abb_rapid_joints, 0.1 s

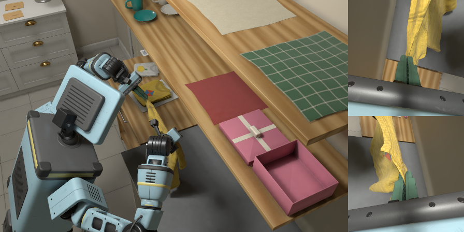R joints -31 123 101 107 -69 70 136, 511 -187 421, 49 58 -66, 80 0 60, 3. L joints 139 48 -67 113 94 -82 -28, 508 143 385, 54 -42 -74, -81 0 -59, 1. Torso joints 365. Base. Camera 171 -1018 1449, 27 65 -71, 91 -40 -2
T_ROB_R: MoveAbsJ [-30.7,122.6,101.0,106.7,-68.6,69.6,135.7], vmax, fine, tool0;
T_ROB_R: g_MoveTo 2.6;
T_ROB_L: MoveAbsJ [138.5,47.6,-67.1,112.6,94.1,-81.6,-27.9], vmax, fine, tool0;
T_ROB_L: g_MoveTo 1.2;
Set_torso [365.3];
Set_base [0.0,0.0,0.0];

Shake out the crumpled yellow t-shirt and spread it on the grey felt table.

T_ROB_R: MoveAbsJ [-34.2,119.2,101.8,112.9,-76.3,62.2,134.5], vmax, fine, tool0;
T_ROB_R: g_MoveTo 0.5;
T_ROB_L: MoveAbsJ [136.5,51.2,-68.7,119.6,85.2,-74.9,-26.3], vmax, fine, tool0;
T_ROB_L: g_MoveTo 0.0;
Set_base [0.0,-0.1,0.0];
